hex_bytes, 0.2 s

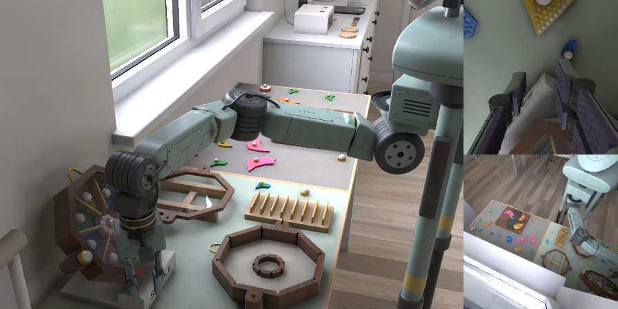R -162 670 772, 2 100 1, -95 2 -31, 30. Base. Camera 756, 0 45 89, 100 0 0

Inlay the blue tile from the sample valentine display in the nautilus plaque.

87F917925800800800C07800800800
